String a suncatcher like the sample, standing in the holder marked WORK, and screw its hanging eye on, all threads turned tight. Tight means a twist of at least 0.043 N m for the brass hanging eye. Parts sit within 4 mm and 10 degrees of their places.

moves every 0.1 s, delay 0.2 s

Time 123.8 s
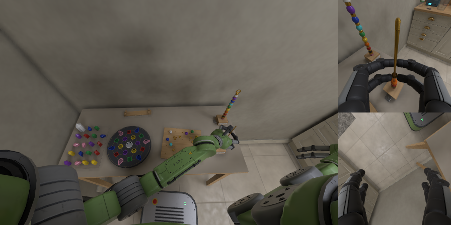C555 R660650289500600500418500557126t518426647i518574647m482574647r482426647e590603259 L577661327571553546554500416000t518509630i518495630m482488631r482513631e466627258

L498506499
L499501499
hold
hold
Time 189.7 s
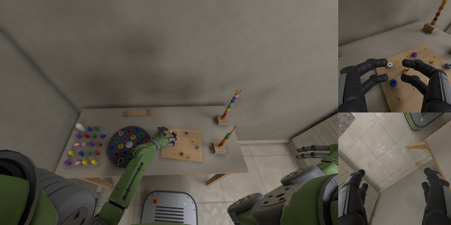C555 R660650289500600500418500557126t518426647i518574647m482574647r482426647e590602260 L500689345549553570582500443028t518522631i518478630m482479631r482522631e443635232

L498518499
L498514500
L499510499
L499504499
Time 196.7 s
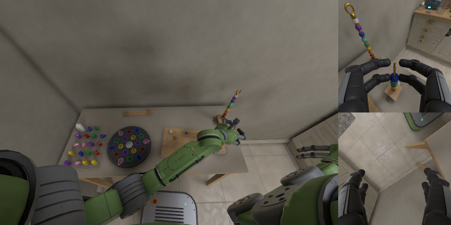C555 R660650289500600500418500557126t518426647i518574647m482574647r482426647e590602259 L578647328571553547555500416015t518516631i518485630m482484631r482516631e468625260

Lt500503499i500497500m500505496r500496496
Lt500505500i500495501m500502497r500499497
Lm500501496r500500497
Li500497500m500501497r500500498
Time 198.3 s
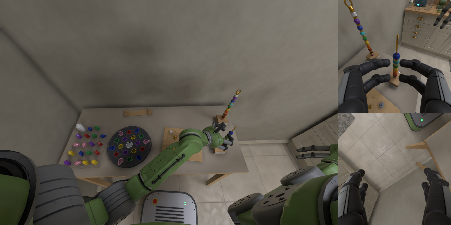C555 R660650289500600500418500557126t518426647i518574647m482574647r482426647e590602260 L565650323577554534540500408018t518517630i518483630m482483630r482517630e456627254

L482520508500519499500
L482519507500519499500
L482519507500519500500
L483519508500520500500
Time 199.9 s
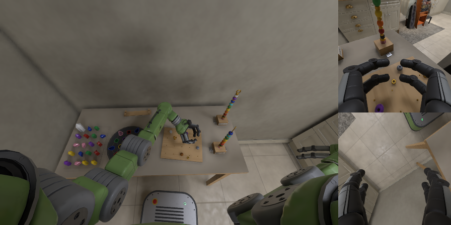C555 R660650288500600500418500557126t518426647i518574647m482574647r482426647e590602259 L538687333571553454446500416020t518518631i518482630m482482630r482518631e467624296

hold
L500508500
L500517500
L500520500
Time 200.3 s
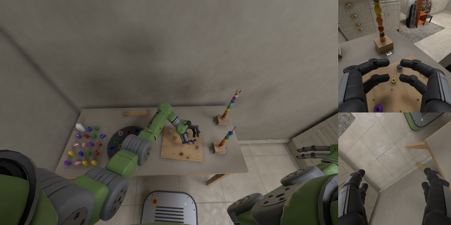C555 R660650289500600500418500557126t518426647i518574647m482574647r482426647e590602259 L538687334571553454446501416020t518518631i518482630m482482630r482518631e468624297

L499520500500500500500
L499515500
L499509499
L499504499
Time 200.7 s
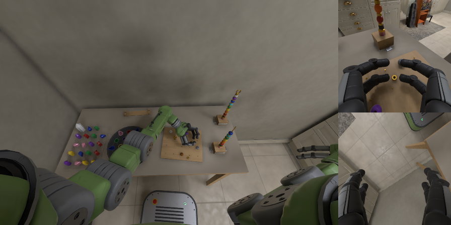C555 R660650289500600500418500557126t518426647i518574647m482574647r482426647e590602259 L539696334571553454446500416020t518518631i518482630m482482630r482518631e470624301

hold
hold
Lt500496500i500502500m500502500r500497500
Lt500494500i500505500m500505500r500495500
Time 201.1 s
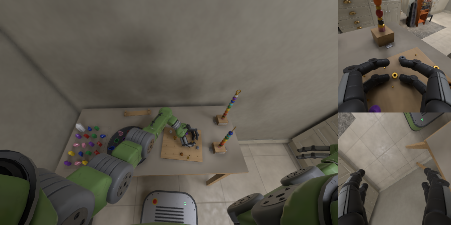C555 R660650288500600500418500557126t518426647i518574647m482574647r482426647e590602259 L539698334571553454446500416020t518518631i518482630m482482630r482518631e470623302

hold
Lt500496500i500505500m500505500r500495500
L499499498500500500500t500497500i500505500m500505500r500495500
Li500505500m500505500r500495500
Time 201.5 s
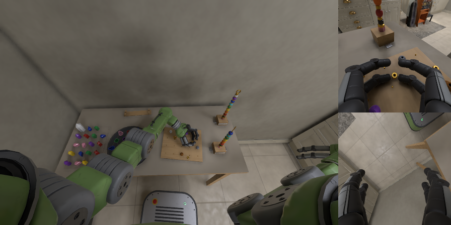C555 R660650289500600500418500557126t518426647i518574647m482574647r482426647e590602259 L539698334571553454446500416012t518513631i518486630m482485630r482515631e470623302

Lt500497500i500505500m500500501r500499500
L499500499t500497500i500505500m500500499r500500499
Lt500496500i500505500m500500499r500500499
Lt500496499
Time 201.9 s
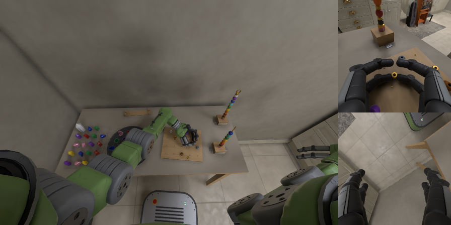C555 R660650289500600500418500557126t518426647i518574647m482574647r482426647e590602259 L539698334571553454446500416003t518510631i518491630m482488631r482512631e470624302

Lt500500499i500501500m500501500r500499500
Lt500500499i500501499m500503499r500497499
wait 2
Li500501499
hold
L499496498
L499489498
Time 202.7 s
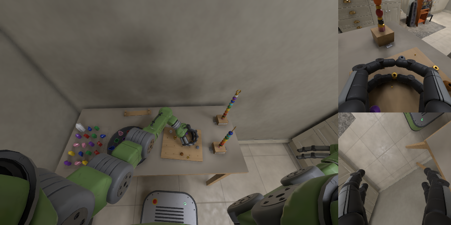C555 R660650289500600500418500557126t518426647i518574647m482574647r482426647e590602259 L539698334571553454446500416000t518508630i518494630m482488631r482513631e470623302

L500479499
L501468498
L504461496500497500500
L508461495500491500500
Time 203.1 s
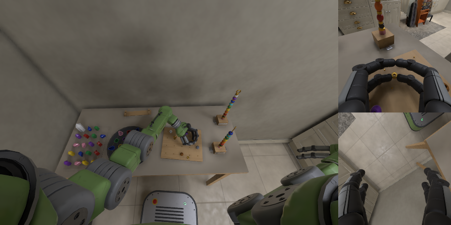C555 R660650288500600500418500557126t518426647i518574647m482574647r482426647e590602259 L539692334571553454446500416000t518508630i518494630m482488631r482513631e468624297

L512463494499485499500e490508465
L515464494499482499500e490510463
L516464494500482499500
L516465493500482499500
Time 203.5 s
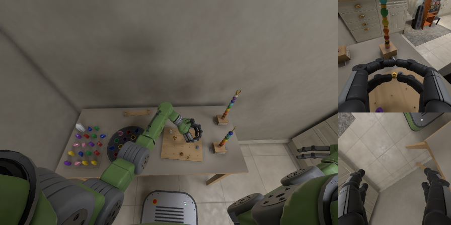C555 R660651288500600500418500557126t518426647i518574647m482574647r482426647e590602259 L543676333577554466460500408000t518508630i518494630m482488631r482513631e464627282

L516465493500481499500
L516465493500482499500
L516465493500482499500
L515465493500482499500
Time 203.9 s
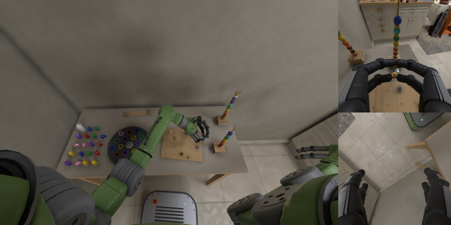C555 R660651289500600500418500557126t518426647i518574647m482574647r482426647e590602259 L551661331584554489487500401000t518508630i518494630m482488631r482513631e461629269

L515465493500482499500
L515465493500482499500
L515465493500482500500
L515465493500481500500
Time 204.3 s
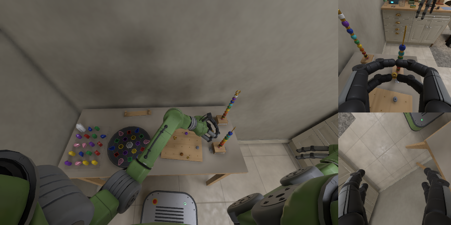C555 R660651289500600500418500557126t518426647i518574647m482574647r482426647e590602259 L558646329584554512514500401000t518508630i518494630m482488631r482513631e459627261

L516465493500481499500
L516466494500482499500
L515472495500484500500
L513485498501488500500
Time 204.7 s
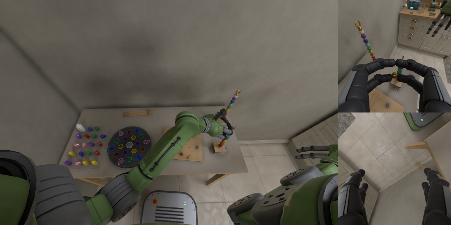C555 R660651289500600500418500557126t518426647i518574647m482574647r482426647e590602259 L564633327578553532538500407000t518508630i518494630m482488631r482513631e460623258

L511496501501493500500
L507504502500497500500
L504506501
hold
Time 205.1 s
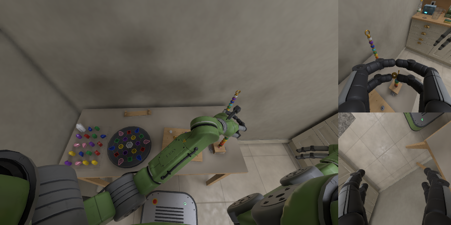C555 R660651289500600500418500557126t518426647i518574647m482574647r482426647e590602259 L571626327571553546554500416000t518508630i518494630m482488631r482513631e466620259

L499501499
hold
hold
hold
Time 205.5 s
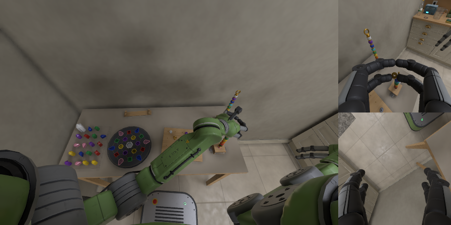C555 R660651289500600500418500557126t518426647i518574647m482574647r482426647e590602259 L572628328571553546555500416000t518508630i518494630m482488631r482513631e466621259

L504499499
L508499498
L509500497
L507501498
L504502499
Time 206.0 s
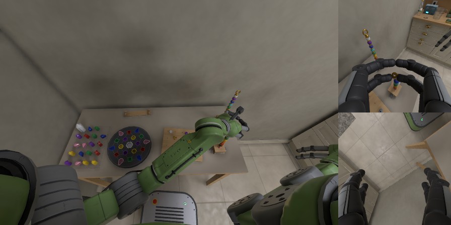C555 R660651289500600500418500557126t518426647i518574647m482574647r482426647e590602259 L574628327571553546555500416000t518508630i518494630m482488631r482513631e468620260

L501503499
L499505498
L499507498
L499510499
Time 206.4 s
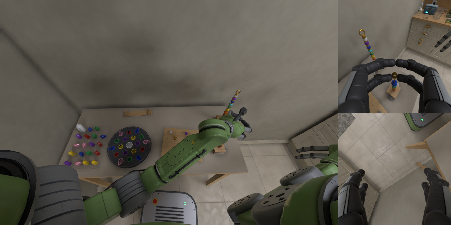C555 R660651289500600500418500557126t518426647i518574647m482574647r482426647e590602259 L576629327571553546555500416000t518508630i518494630m482488631r482513631e469621260

L499514500
L499521500
L500525500
L500522499
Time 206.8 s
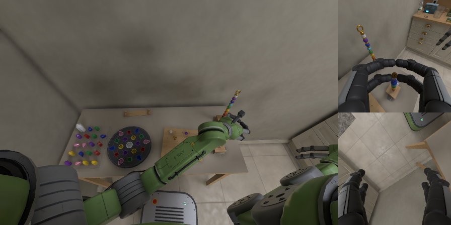C555 R660651289500600500418500557126t518426647i518574647m482574647r482426647e590602259 L577635327571553546554500416000t518508630i518494630m482488631r482513631e468623260

L499515499
L498507499
hold
L499499499
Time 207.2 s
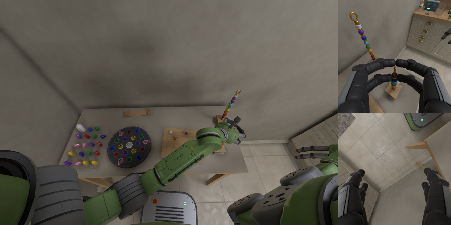C555 R660651289500600500418500557126t518426647i518574647m482574647r482426647e590602259 L577644327571553546555500416000t518508630i518494630m482488631r482513631e467625259

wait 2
Lm500502499r500498499
Lt500503500i500497500m500500499r500500499
Lt500509502i500490501m500495500r500505500
Lt500513501i500485500m500491500r500509500
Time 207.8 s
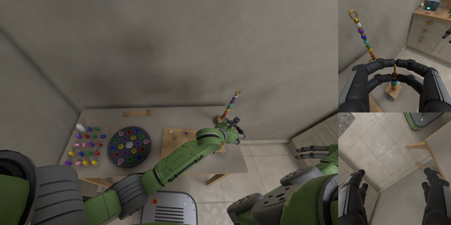C555 R660651289500600500418500557126t518426647i518574647m482574647r482426647e590602259 L577644327571553546555500416000t518508630i518494630m482488631r482513631e467625259

Lt500511501
hold
Lt500502499i500496500
hold
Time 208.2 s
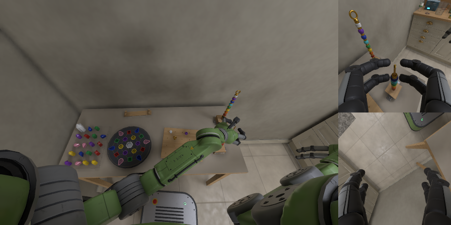C555 R660651289500600500418500557126t518426647i518574647m482574647r482426647e590602259 L577644327571553546555500416022t518520632i518482630m482481631r482519631e467625259

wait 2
L497499498
L491498494
L483497489
L475499487500501500500
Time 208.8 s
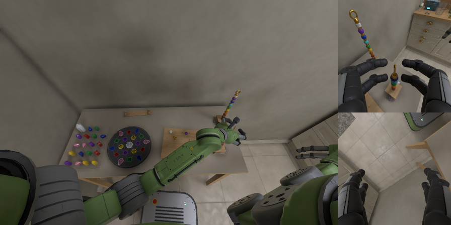C555 R660651289500600500418500557126t518426647i518574647m482574647r482426647e590602259 L576644327571553546555500416027t518522631i518478630m482479631r482521631e466625258

L469503490500502500500
L468513503500504499500
L469524516500506499500
L470530523500507500500
